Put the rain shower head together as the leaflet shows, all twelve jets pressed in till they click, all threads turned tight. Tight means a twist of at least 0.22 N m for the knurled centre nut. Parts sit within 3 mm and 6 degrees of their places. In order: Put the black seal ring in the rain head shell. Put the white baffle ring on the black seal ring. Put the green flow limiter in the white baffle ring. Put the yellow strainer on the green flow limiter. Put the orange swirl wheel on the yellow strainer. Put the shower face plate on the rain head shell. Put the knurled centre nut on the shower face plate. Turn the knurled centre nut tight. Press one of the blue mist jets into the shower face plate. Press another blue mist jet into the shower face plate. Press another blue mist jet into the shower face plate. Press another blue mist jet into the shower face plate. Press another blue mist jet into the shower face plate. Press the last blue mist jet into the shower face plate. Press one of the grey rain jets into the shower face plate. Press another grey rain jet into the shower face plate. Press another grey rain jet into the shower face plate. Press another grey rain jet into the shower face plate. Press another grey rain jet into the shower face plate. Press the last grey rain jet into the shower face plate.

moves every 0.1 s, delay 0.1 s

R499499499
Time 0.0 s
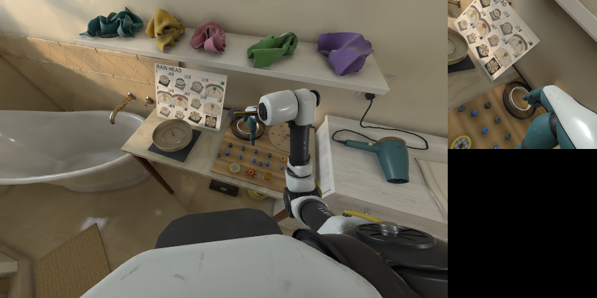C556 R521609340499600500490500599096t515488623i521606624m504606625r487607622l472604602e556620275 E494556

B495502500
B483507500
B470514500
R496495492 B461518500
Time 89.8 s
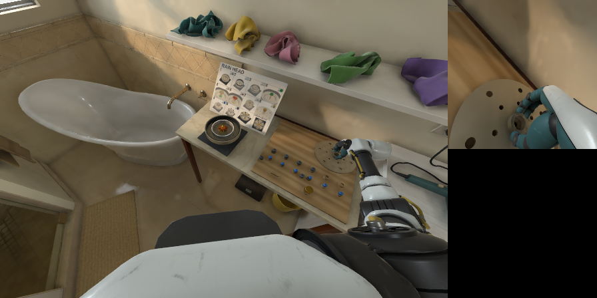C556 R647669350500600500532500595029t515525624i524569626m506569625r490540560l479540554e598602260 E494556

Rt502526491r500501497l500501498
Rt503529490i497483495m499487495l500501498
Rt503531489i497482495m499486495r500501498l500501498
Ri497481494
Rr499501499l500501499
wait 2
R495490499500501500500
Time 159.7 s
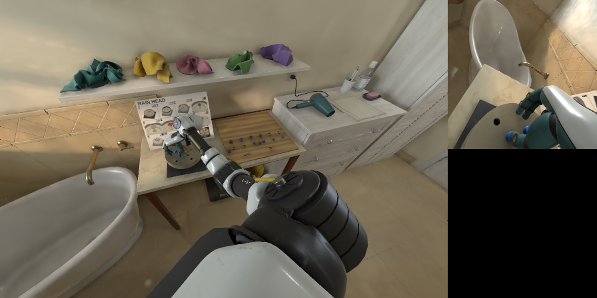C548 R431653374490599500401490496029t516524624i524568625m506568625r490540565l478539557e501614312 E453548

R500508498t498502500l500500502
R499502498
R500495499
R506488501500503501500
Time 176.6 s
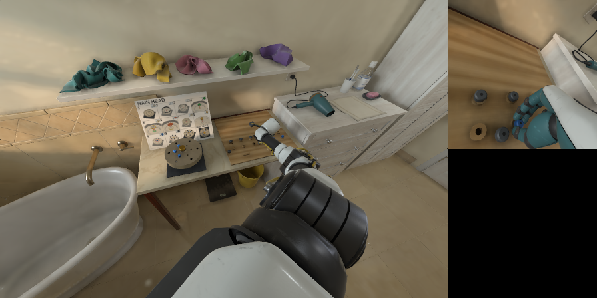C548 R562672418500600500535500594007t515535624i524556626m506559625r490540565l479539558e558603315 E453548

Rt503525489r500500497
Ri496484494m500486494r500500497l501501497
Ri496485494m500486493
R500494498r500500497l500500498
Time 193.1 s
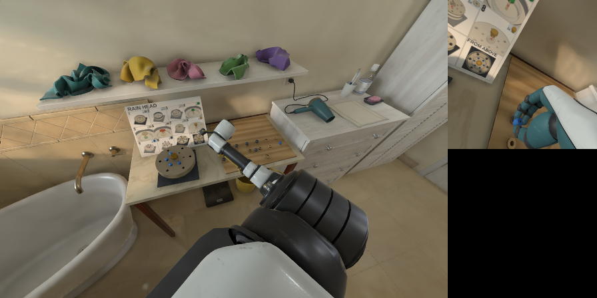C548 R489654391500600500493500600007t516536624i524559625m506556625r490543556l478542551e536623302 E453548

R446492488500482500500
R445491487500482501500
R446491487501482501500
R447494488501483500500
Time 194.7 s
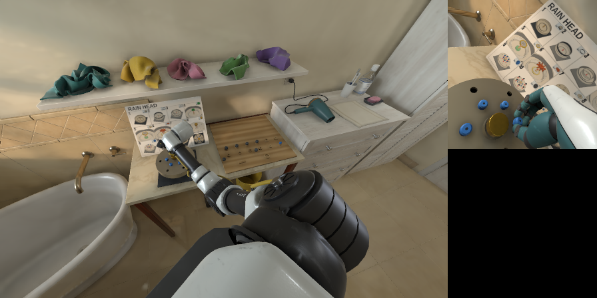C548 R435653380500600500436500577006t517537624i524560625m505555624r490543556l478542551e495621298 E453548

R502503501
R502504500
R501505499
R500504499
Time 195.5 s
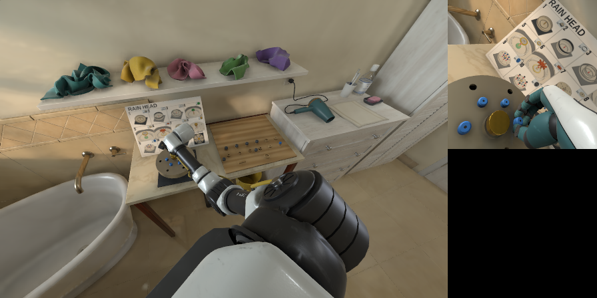C548 R435656381500600501436499577005t517537624i525560625m506555624r490543556l478542551e496621298 E453548

hold
hold
R500506498t502523490
R500509498
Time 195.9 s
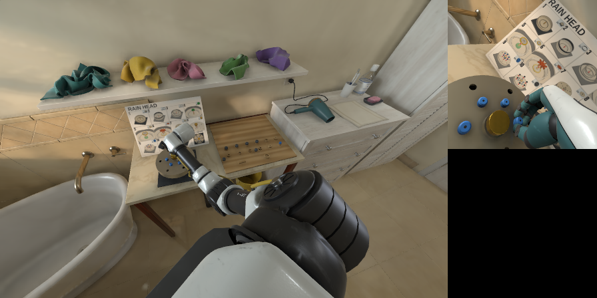C548 R435656381499600501436499577005t516538624i525560625m506555624r490543556l478542551e496621298 E453548

R500512498
R500513498
R500513498
Ri497488496m500490495
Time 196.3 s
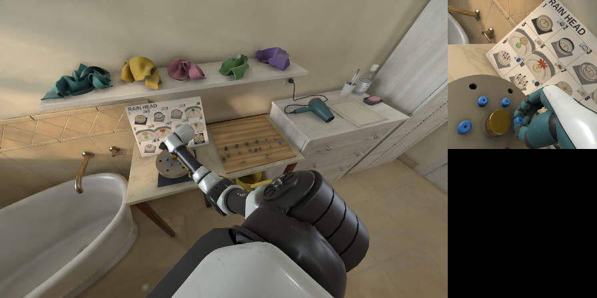C548 R435657382499600501436498577004t516538623i525560625m506555624r490543556l478542551e496622299 E453548

hold
hold
R500507498
R500502498
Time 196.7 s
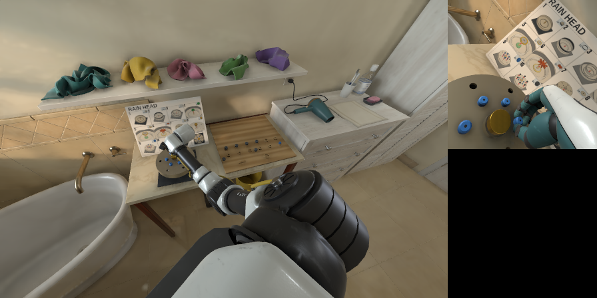C548 R435657382499600501436498577005t516538623i525560625m506555624r490543556l478542551e496622299 E453548

R500497498
R500493498
R499493498
R499493498t501521491m499491495
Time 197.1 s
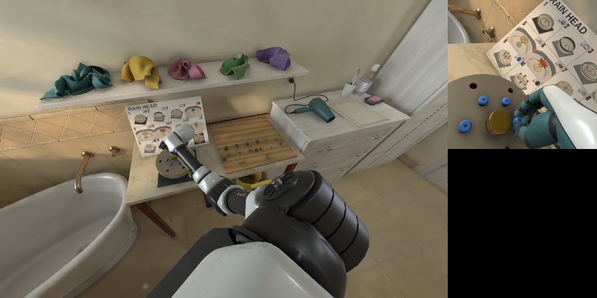C548 R436656380500600500436500577005t516538623i525561626m506555624r490543556l478542551e497621297 E453548

Rt502523490i496486495m499490495
hold
Rt502524489i497484494m500489494
Rt501512496i499492498m500495498
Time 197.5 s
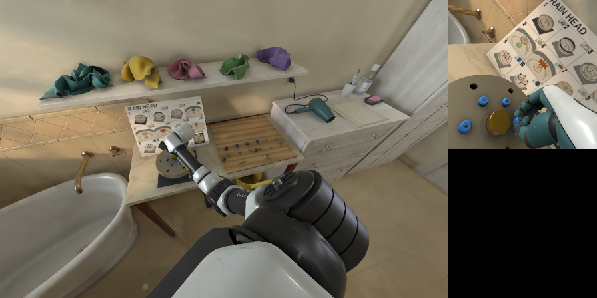C548 R435656380500600500436500577004t516538623i524561626m505554624r490543556l478542551e496622297 E453548

R500496499t499500500i501500500m500501500
Rt500498500i500502500m500503500
R500498498t500496500i500504500m500505500
R500496499t500491500i500509499m500512500r500499502l500499501
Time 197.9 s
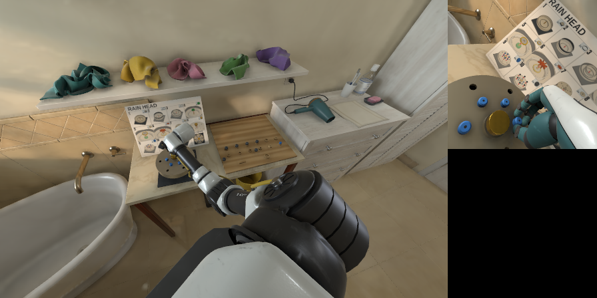C548 R435655380499600500436499577010t516535624i525563626m505557625r490543556l478542551e496621298 E453548

R499492499500500500500t499491500i499507499m501512500r500497503l500500503
R496488503503500502500i499502499m501507500r500499505l500499504
R490489508506500505500i499499500r500499503l501497504
R489494508507500505500r500500502l501498505
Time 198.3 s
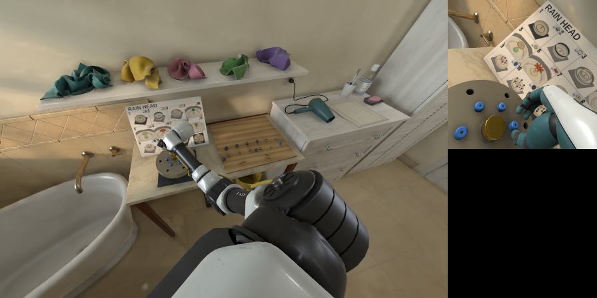C548 R433652383496600504436494577027t515527624i524569625m506568625r490541561l478540555e495621298 E453548

R493500504504500503500m500500501r500500502
R498505500r500500502
R500510499r500500502l500500502
R501511499r500500502
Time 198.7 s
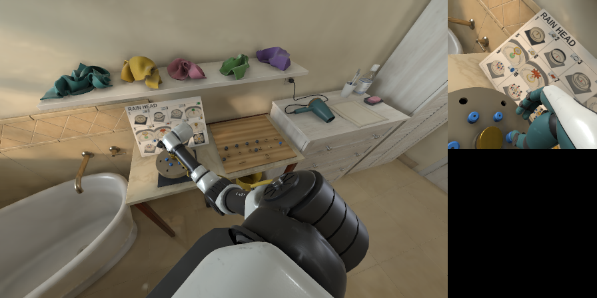C548 R431653385493599508437490577028t516525624i524568625m506568626r490541563l479539559e495621299 E453548

R501511499500500500500t499500501r500500502
R501505499r500500502
R500498499
R505493500500501500500r500499501
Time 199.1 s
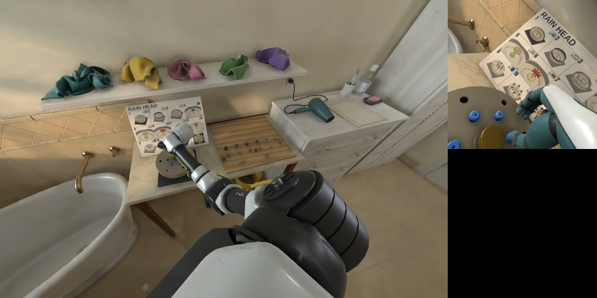C548 R431653385493599508437490577027t515526625i524568625m506568626r490541565l478539560e495621299 E453548

R513489502501503500500t499500500
R526490503500506500500
R538494504500508500500
R548499506499510499500
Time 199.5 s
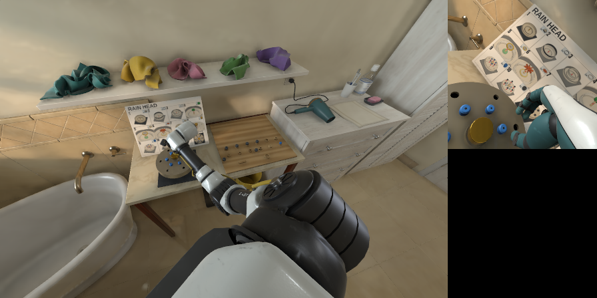C548 R441650386494599508442490581027t515526625i524568625m506568626r490540566l478539560e503623299 E453548

R553501508499511499500
R555502510499512499500
R556503510499512499500
R556504509499512499500
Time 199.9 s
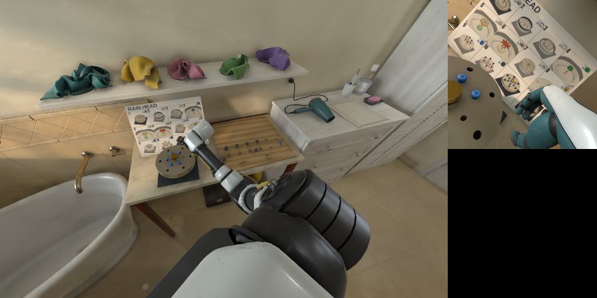C548 R463652390496600507456492590027t515526625i524568625m506568626r490540566l478539560e521625301 E453548

R557504508499513500500
R556504508499512500500
R557504509499512499500
R555504510499512499500
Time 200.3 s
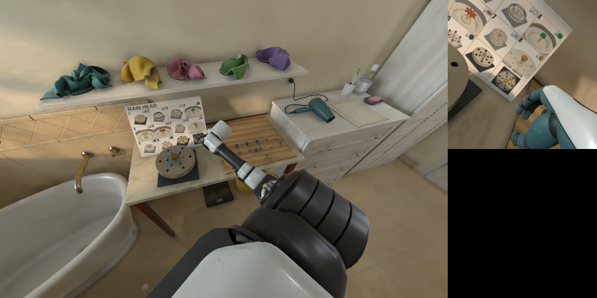C548 R486654394498600506473493596027t515526625i524568625m506568626r490540566l478539560e542621303 E453548

R556505510499513499500
R556505509499513500500
R556504509499512500500
R557504509499512499500
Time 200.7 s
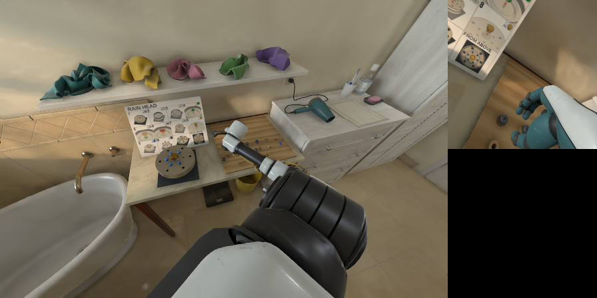C548 R510657398499600505490495599027t515526625i524568625m506568626r490540566l478539560e562610306 E453548

R556504509499512499500
R556504510499512500500
R556504510499512500500
R555504509499512500500
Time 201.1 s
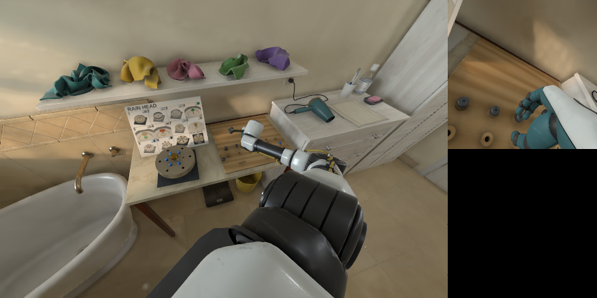C548 R533659402500600504507496600027t515526625i524568625m506568626r490540566l478539560e575594309 E453548

R555504509499513500500
R556504509499513500500
R556504509499512499500
R556504509499512499500
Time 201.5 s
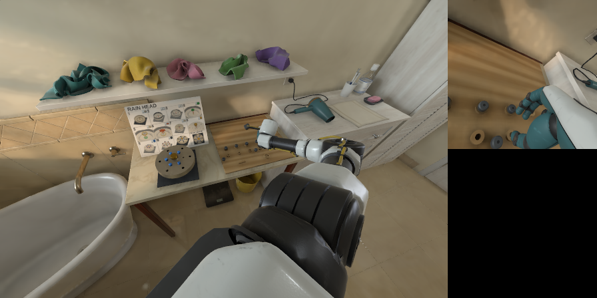C548 R556662406500600502525498597027t515526625i524568625m506568626r490540566l478539560e580583311 E453548

R556504509499512500500
R553503508499512500500
R547502507500510500500
R538502505500509500500
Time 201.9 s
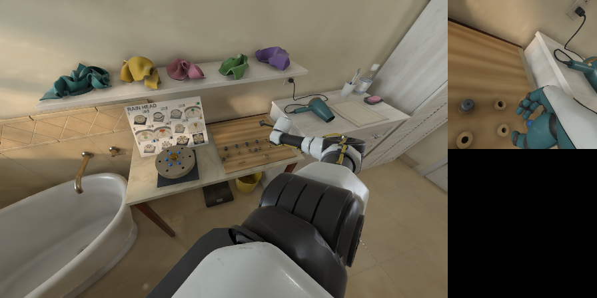C548 R578664410500600500540500592027t515526625i524568625m506568626r490540566l478539560e579584312 E453548

R530501504500507499500
R520500502500505499500
hold
R501497498
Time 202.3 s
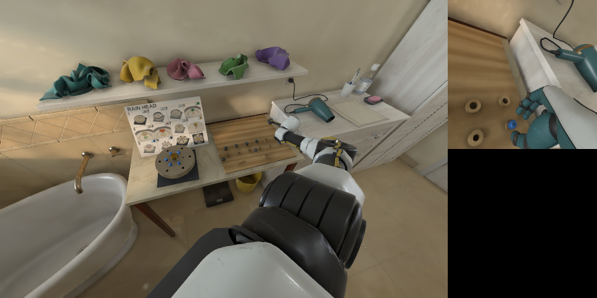C548 R587665411500600500547500588027t515526625i524568625m506568626r490540566l478539560e576588312 E453548

hold
R499497498
R499499498t500506500i500496500m501495500
R500505499
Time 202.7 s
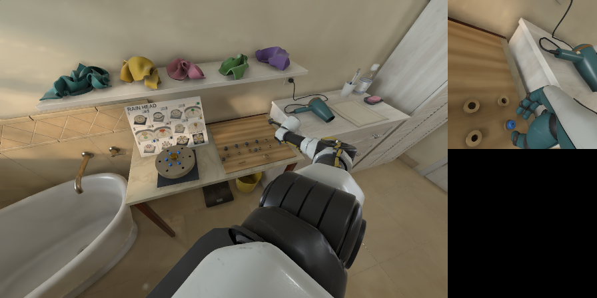C548 R587665412500600500547500588025t515527625i524567625m506567626r490540566l478539560e576588312 E453548

R500512500t500506500i500495500m500494500
R499515500t500505500i500495500m500494500
R498512499t500505500i500495500m500494500
R498506498t500505500i500495500m500494500
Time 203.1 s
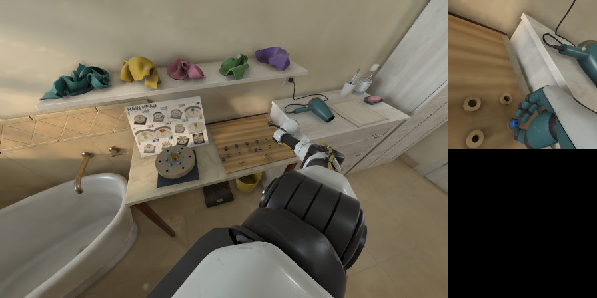C548 R588671412500600500547500588011t515534625i524561625m507559626r490540566l478539560e569595313 E453548

Rt500501500i500495500
Rt501507497i499498499m500497498
Rt502518493i498494497m499493496r500501498l501500497
Rt504528489i498490496m499490494r500500497
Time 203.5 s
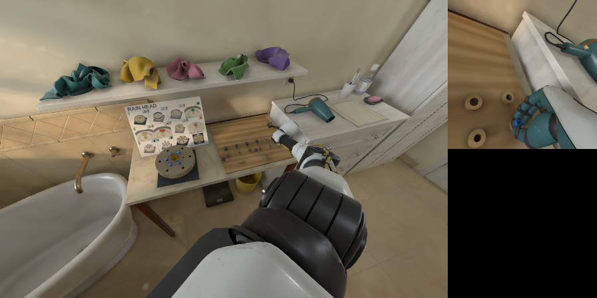C548 R588672412500600500547500588008t515536624i524560625m506556625r490540565l479539559e569596313 E453548

Rt504527489i498487495m499489494r500500497
Rr500500497l501500497
Rt503524489i497486494r500500497
Rr500500497l500500498
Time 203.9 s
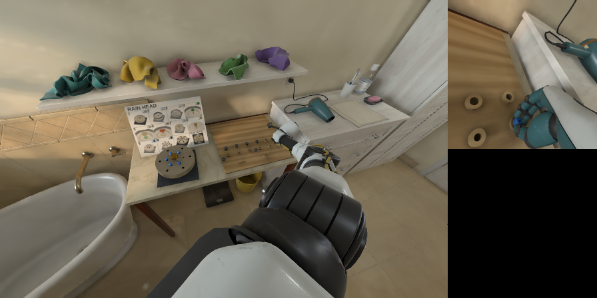C548 R588672412500600500547500588005t514538624i524560625m506556625r490540561l479539555e569596313 E453548

R498494499r500500497l500500498
R498488499
R495483498t504524490i497486495r500501497l500501498
R488482495
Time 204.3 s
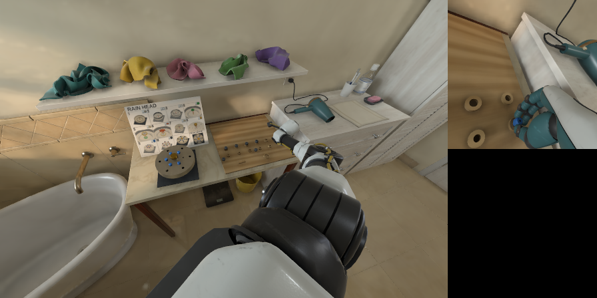C548 R587669412500600501547499588005t514538623i524560625m506556625r490540558l479540553e572593312 E453548

R477485491
R466489488i497485494r499501499l500501499
R456490486
R450490484
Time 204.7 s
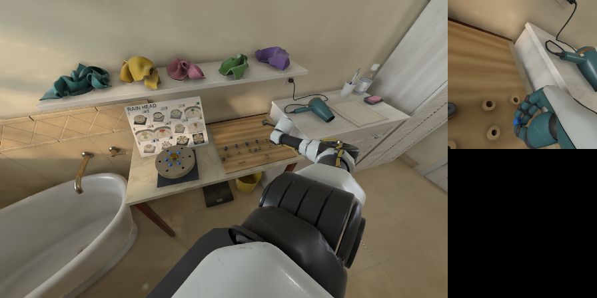C548 R574665408500600501547499588005t514538624i524560625m506556625r490541557l478541552e578586311 E453548

R446490484r500502499l500501499
R445490484
R445490484
R446491484
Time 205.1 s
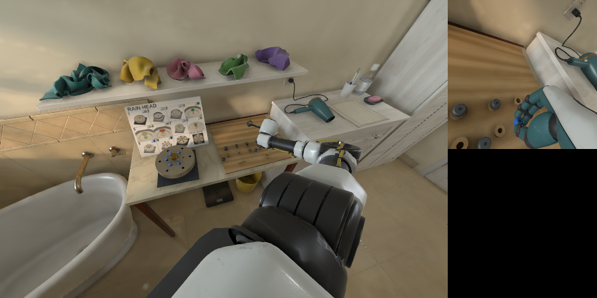C548 R553661402500600501547499588005t514538624i524560625m506556625r490543556l478542551e577589310 E453548

R445492484
R446492484
R446492484
R445492484
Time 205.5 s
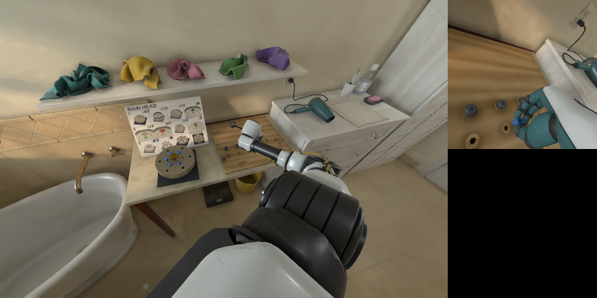C548 R531658396500600501547499588005t514538624i524560625m506556625r490543556l478542551e566606306 E453548

R445492485
R446493485
R445493485
R445492484
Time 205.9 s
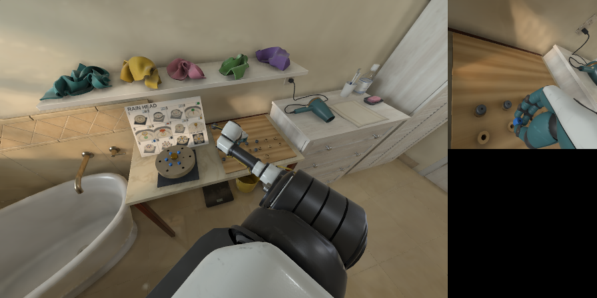C548 R509656390500600501547499588005t514538624i524560625m506556625r490543556l478542551e544620303 E453548

R446492484
R447493484
R446493484
R445492484
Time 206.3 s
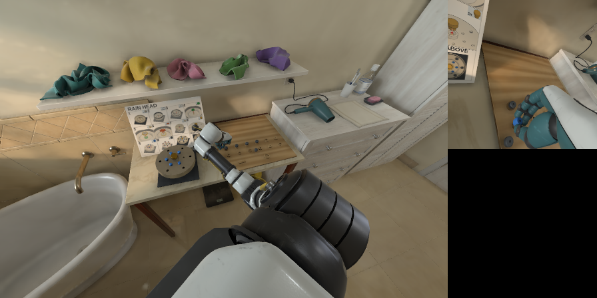C548 R487653384500600500547500588005t514538624i524560625m506556625r490543556l478542551e520626298 E453548

R446492484t504523490i497484493m500490495
R447492484
R447494484
R448496484
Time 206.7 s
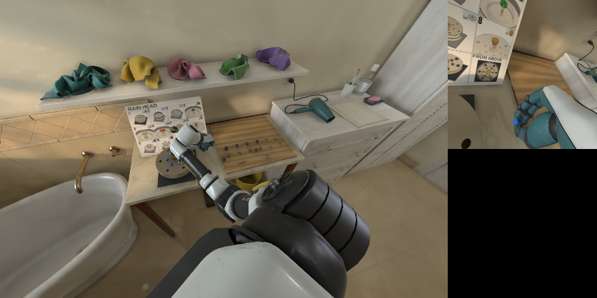C548 R465651378501600500547499588005t515538624i525560625m507556625r490543556l478542551e498625293 E453548

R450500485
R457502487
R464504488
R471504490
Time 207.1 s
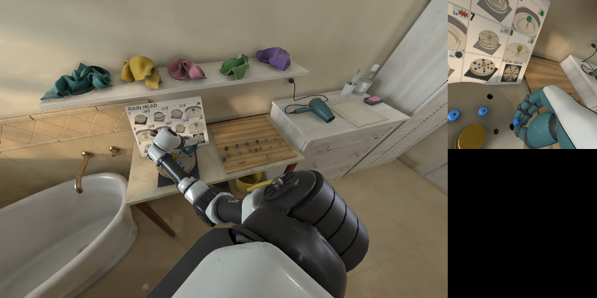C548 R447652373501600500547499588005t515538624i525560625m507556625r490543556l478542551e484620289 E453548

R481502493
R491500497
hold
hold
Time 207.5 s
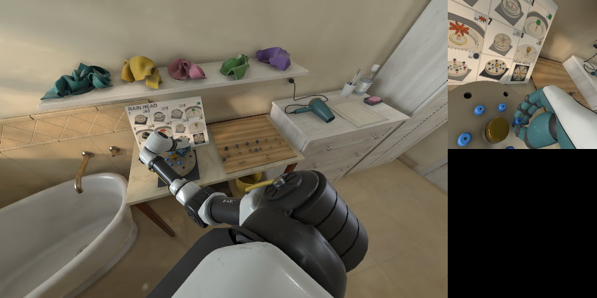C548 R441653372500600500547499588005t515538624i525560625m507556625r490543556l478542551e481618289 E453548

hold
hold
R502501497
R503504496
R503505497
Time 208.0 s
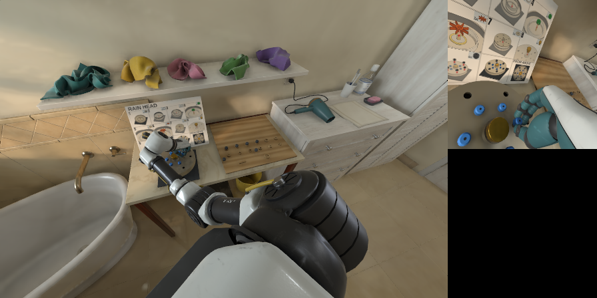C548 R442654372500600500547500588005t515538624i525560625m507556625r490543556l478542551e481619288 E453548

R501504498
R500504499
R500505498
R500504498
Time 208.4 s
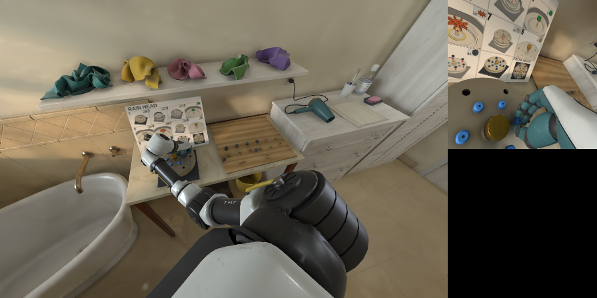C548 R442655372500600501547499588005t514538624i525560625m507556625r490543556l478542551e482619288 E453548

hold
R500503498499500500500
Ri496484494m499491496
hold
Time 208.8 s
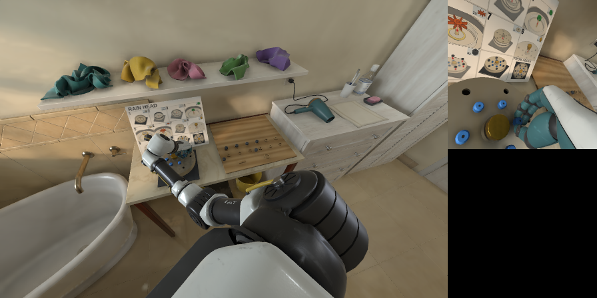C548 R442656372500600501547500588005t514538624i524560625m507556625r490543556l478542551e482619288 E453548

R499505498
R500508498
R500511498
R500513498
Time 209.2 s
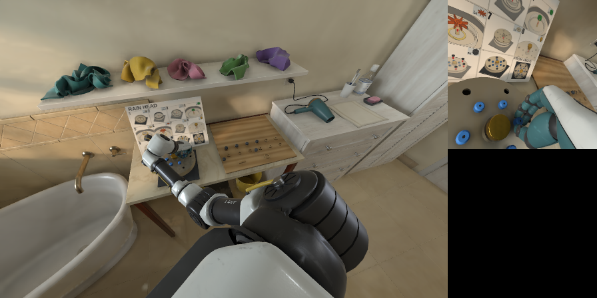C548 R442656372500600501547499588005t514538624i524560625m506555625r490543556l478542551e482619289 E453548

R500513498
Rt504525489i498487495m499489494
hold
hold
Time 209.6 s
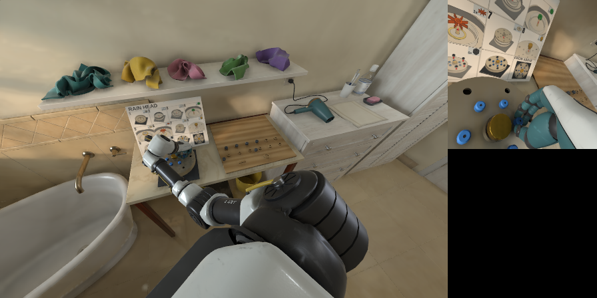C548 R442657373499600501547499588004t514538623i524560625m505554624r490543556l478542551e482619289 E453548

R500508498t502513496i499493498m500495498
R500505498t500499500i499500500m501502501
R500501498t500497500i499502500m501504501
R501497498t500496500i499504500m500506501
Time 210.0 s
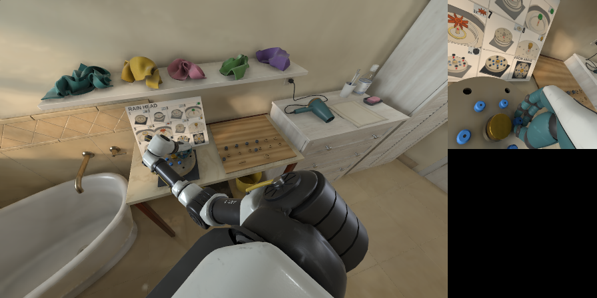C548 R442657372500600500547500588007t514536624i524562625m506555624r490543556l478542551e482619289 E453548

R501490499500500499500t500490500i500509500m500513501r500499502l500499501
R501484501502500499500t500490500i500509500m500514500r500497503l501497503
R503483507506500497500t501493500i500504500m501508500r500499505l500499504
R505488512508500496500i500499500m501502500r500499503l501499503
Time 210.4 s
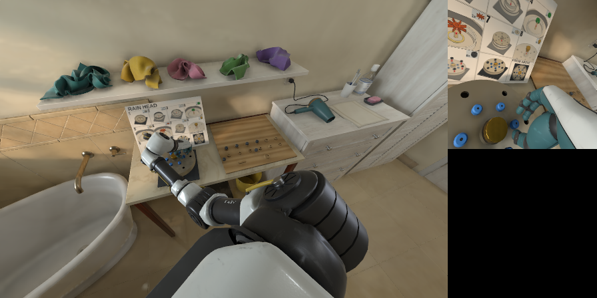C548 R443652373502600503547496588029t514526624i524571625m506569625r490541559l478540553e482619288 E453548

R504496511506500497500t501500501r500501505l501499506
R502502505503500498500r500499505
R501508500i500499500
R500510499501500500500r500500502
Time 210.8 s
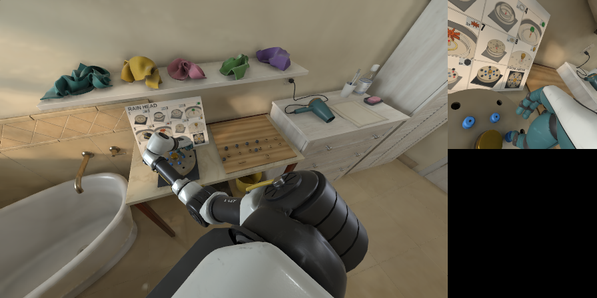C548 R444653377505599509547490588028t515526624i524568625m507568625r490540565l479539559e482618289 E453548

R501509498r500500501
hold
R502502499
R503495500t500499500
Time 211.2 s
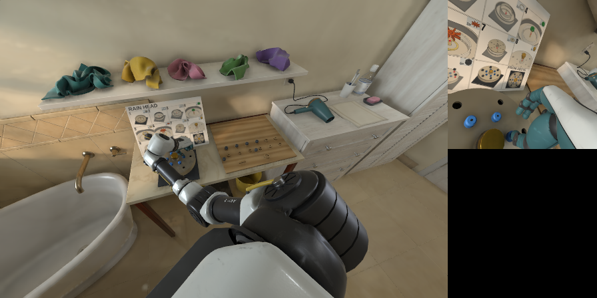C548 R444653377504599509547490588027t516526624i524568625m507568625r490540566l479539559e482619290 E453548

R509491503
R518488506500499500500
R532493509
R543498513499498500500
